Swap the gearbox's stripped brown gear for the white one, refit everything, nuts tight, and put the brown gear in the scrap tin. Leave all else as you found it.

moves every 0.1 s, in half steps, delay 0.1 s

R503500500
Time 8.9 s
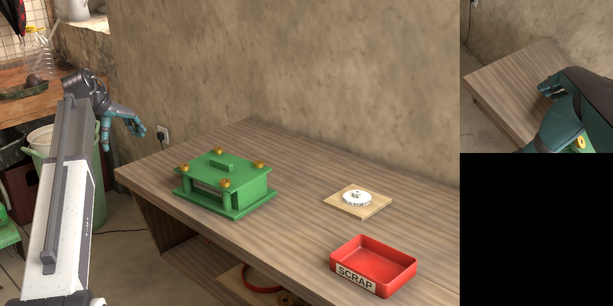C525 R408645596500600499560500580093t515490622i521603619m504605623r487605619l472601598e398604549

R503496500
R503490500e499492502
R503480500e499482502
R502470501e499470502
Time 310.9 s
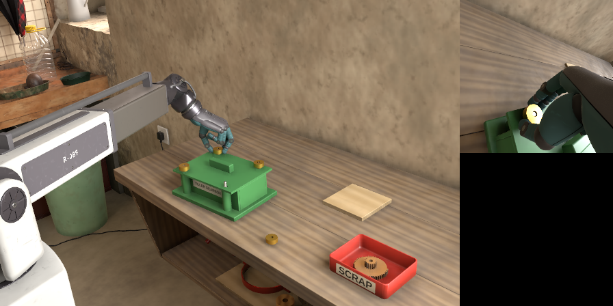C525 R476662605500600500600500501023t521529622i524566623m508568623r492528565l483531556e441609578

R500476500500498500500t497491500i500506500m500508500r500500503l500500505
R502454494500496500500t496490500i500511500m499511500r500501506l499500505
R508436481502490501500t496493500i501510500m499508500l500500506
R517432462500484500500t497497500i500505500m499502500r499502509l500501509
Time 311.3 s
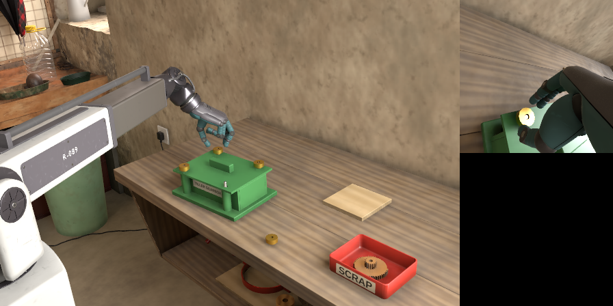C525 R476655604500600500600500505040t518520622i523575623m508577623r492529569l483531560e441605576

R528456430500480500500i501500500m499498500l500501507
R538488406500478500500i500498500r499501503l500500504
R542512394500476500500t499500500r500501502l500501502
R543522390500476500500r500501502l500501502
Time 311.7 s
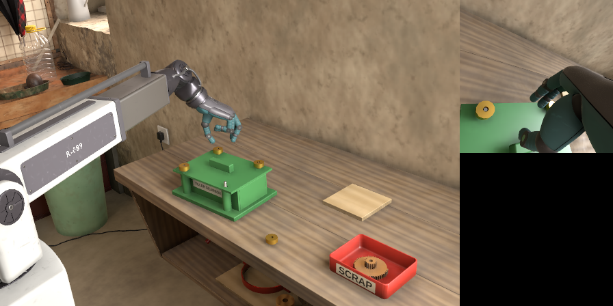C525 R483647588500600500598500520043t516519622i524576623m506576623r491530576l482532567e445597559

R542526391500478500500
R542526394500478500500l500500502
R542526391500476500500
R542524391500476500500
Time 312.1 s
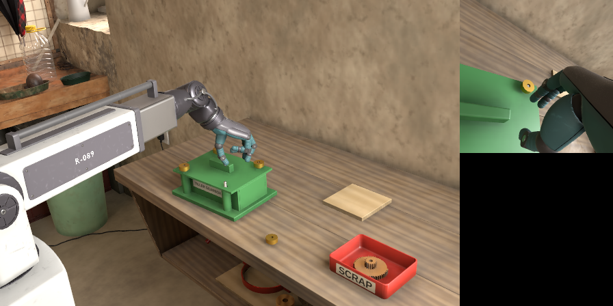C525 R492653564500600501593500538043t515518622i524576623m506576623r491531578l482532569e453601532

R542524391498476499500l500500502
R542524394497478500500
R542526394497478500500
R542530394500476500500
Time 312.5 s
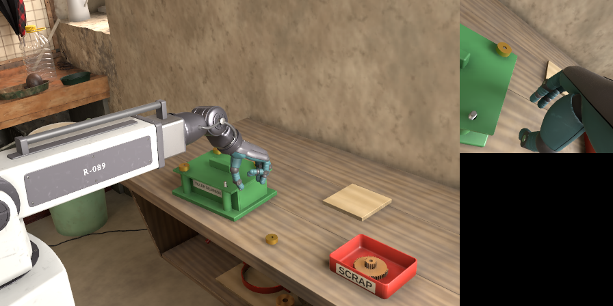C525 R501658540500600500584500554043t515518622i524576623m506576623r491531579l482532570e461605507

R540542400500476500500
R535554412498478499500
R523568441498480499500
R512570471498484499500
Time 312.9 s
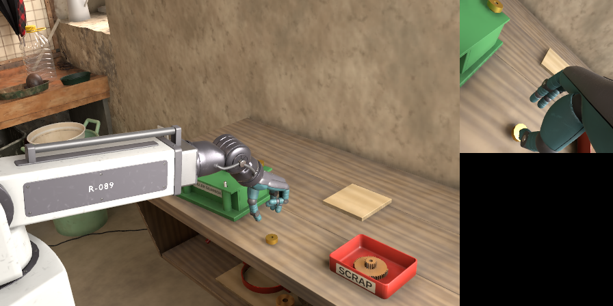C525 R508669519500600501574500568043t515518622i524576623m506576623r491531579l482532570e470613486

R506550490497490500500
R501528498
hold
hold
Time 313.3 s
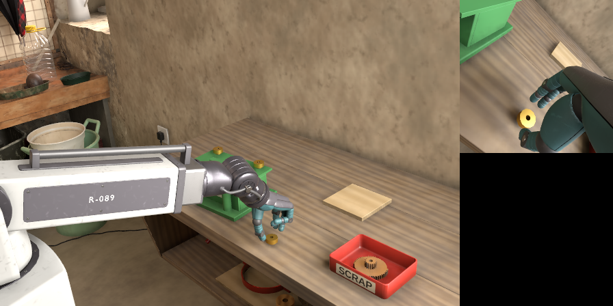C525 R509678517500600500569500572043t515518622i524576623m506576623r491531579l482532570e473622482

R502500501
hold
hold
R500502503
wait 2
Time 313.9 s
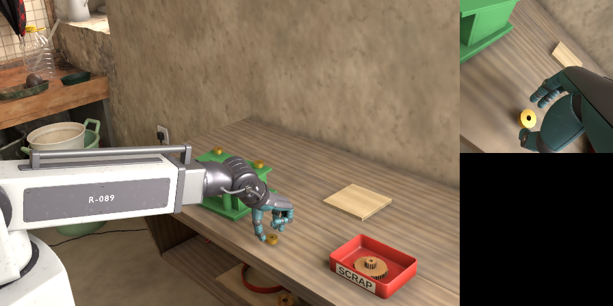C525 R509678517500600500569500572043t515518622i524576623m506576623r491531579l482532570e473622482

R502502501i500499500m500499500
R503518500t500504500i500496500m500496500
R504532498t500507500i500492500m500492500
R504524498t500510500i500490500m500490500
Rt500511500i500489500m500489500
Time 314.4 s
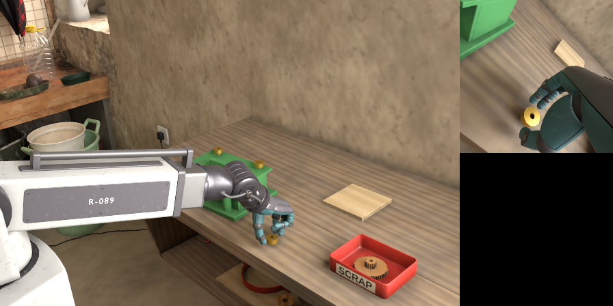C525 R510682517500600500569500572036t515521622i524572623m506572623r491531579l482532570e473625482

Rt500510500i500494500m500494500
Rt500500499i500498499m500499499
R502502501t501508497i499495499m500495498r500499497l500500499
Rt502516493i498491497m499490495r500499496l501499496
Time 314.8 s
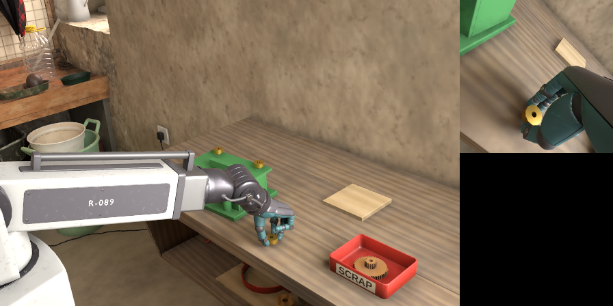C525 R510683517500600500569500572023t515527623i524565623m506566624r491531579l482532570e473625482

Rt502522492i498488497m499488495
Rr500499496l502499496
Rt502522492i499488497m500489496r500499496l502500496
Rr500499496
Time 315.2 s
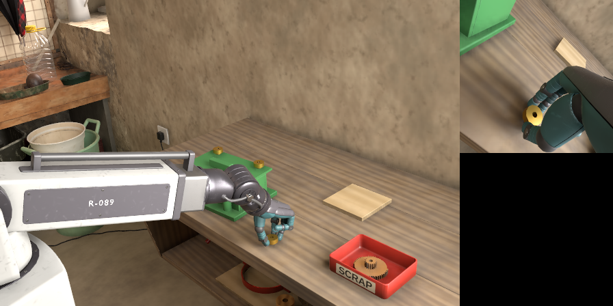C525 R510683517500600500569500572021t515528621i523564623m506564623r491530575l483531566e473626482

R502498501r500499496l501499496
R502486501500498500500r500499496l500499496
R499472502500492500500
R494454510500462500500m499488495r500499496l500500497
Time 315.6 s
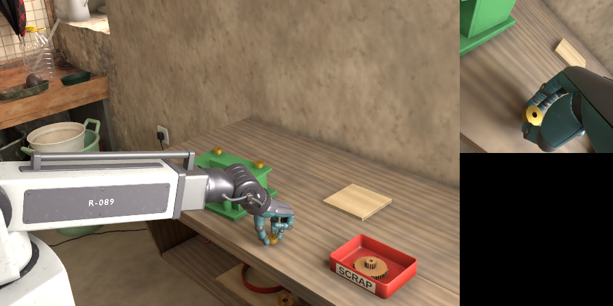C525 R510682517500600500569500573021t515528622i524563623m506564623r492529571l484530561e473625482

R488440521500428500500r500499496
R479440532500410500500
R470450545502406501500r500500496l500501499
R465460554502404501500
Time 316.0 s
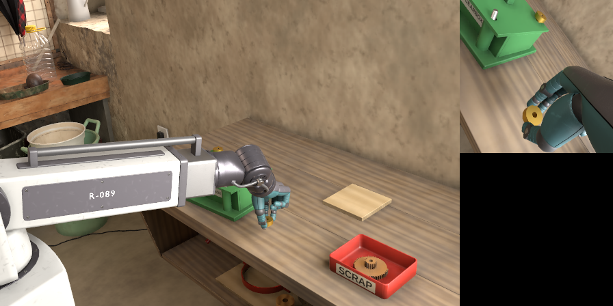C525 R507670521501600499530501595021t515528622i524563623m506564623r492528567l483530558e480615482

R459466557502404501500
R458468559499404502500
R459470557499406502500r500501497
R461470559500406503500
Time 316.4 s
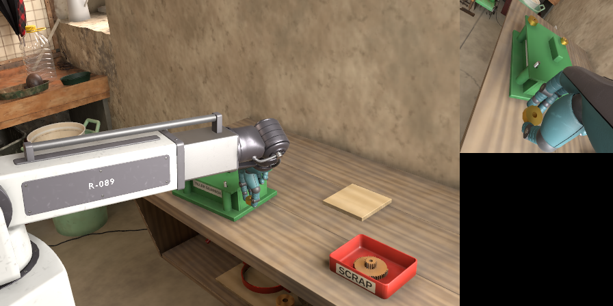C525 R498662533501600499459501591021t515528622i524563623m506564623r492528565l483531557e491609496

R460470560500406503500
R458470559499406502500
R459472557499408502500
R466476550500422503500
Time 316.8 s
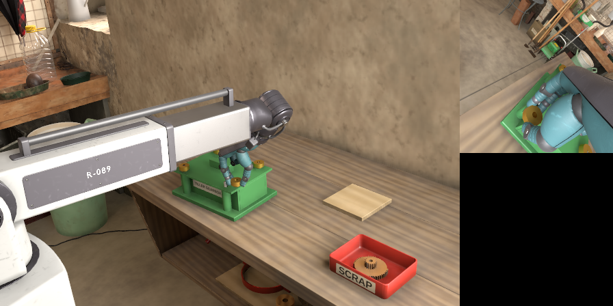C525 R490656544501600500414501551021t515528622i524563623m506564623r492529564l483531556e496604520

R475482536499442502500
R487490518499470502500
hold
hold
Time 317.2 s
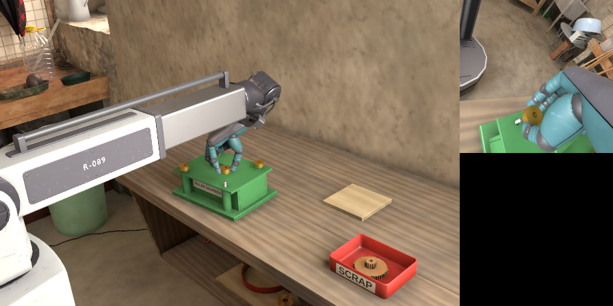C525 R483652553500600500400500500021t515528622i524563623m506564623r492529564l483531556e494600538

R502500501
R502500501500500500500
R500504500
R500510500
R500512500
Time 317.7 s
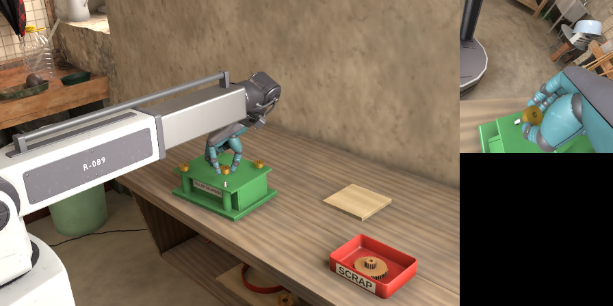C525 R483652553500600500400500500021t515528622i524563623m506564623r492529564l483531556e494601539

R500510500
R500510500
R500510500502500501500
R501510498
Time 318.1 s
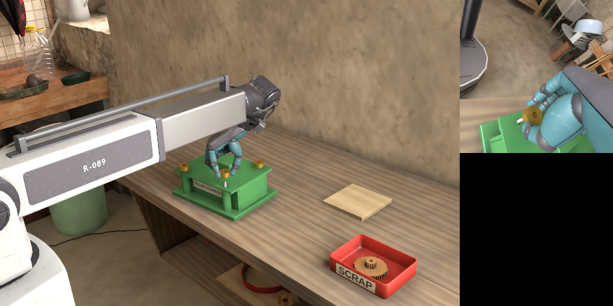C525 R483655553500600500400500500021t515528622i524563623m506564623r492529564l483531556e493603539

R501510498
R500510500
R500510500
R500508500
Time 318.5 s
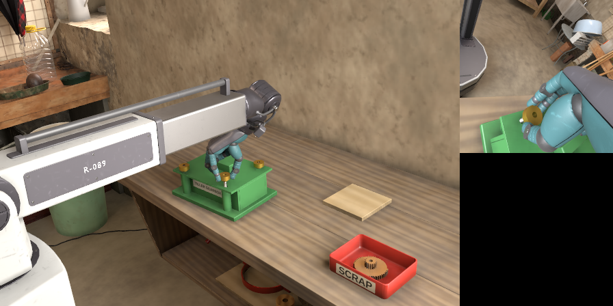C525 R482657553499600501400499500021t515528622i524563623m506564623r492529564l483531556e494605538

R500508500
R502508501
R503508500
R501510498
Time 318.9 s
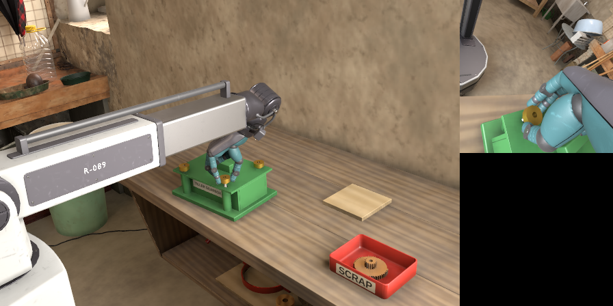C525 R482659553499600501400499500021t515528622i524563623m506564623r492529564l483531556e493607538

R500512500
R502508501
hold
R502500501
hold
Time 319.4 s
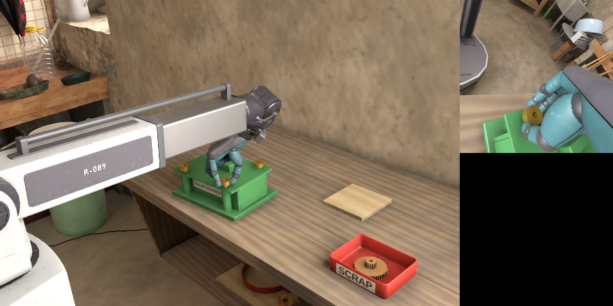C525 R482661553499600501400499500021t515528622i524563623m506564623r492529564l483531556e494609538

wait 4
R502500501500516500500
R502500501498538499500
R502500501498564499500
R502500501500586500500
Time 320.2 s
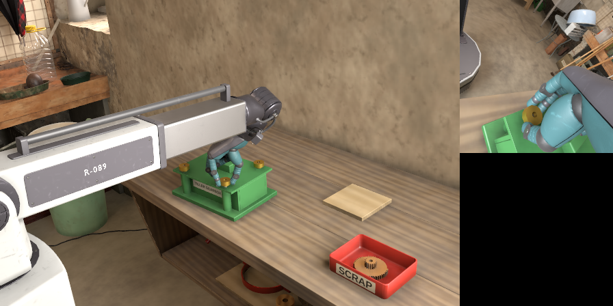C525 R482661553500600500400500509021t516528622i524563623m506564623r492529564l483531556e493608535

R502500501502598501500
R503500500503600500500i497488497m500489496
R500500500501600498500
R500500500500594500500
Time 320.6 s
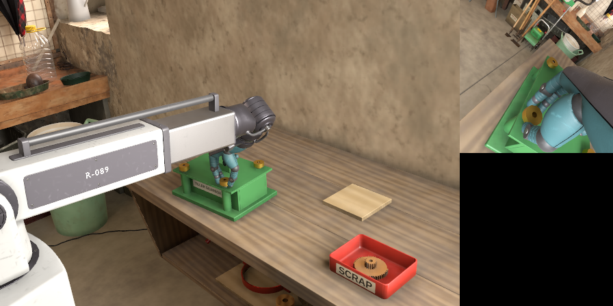C525 R482661553500600500433500574021t516528622i524563623m506564623r492529564l483531556e486608518

R503500500502556501500
R503500500501518498500
hold
hold
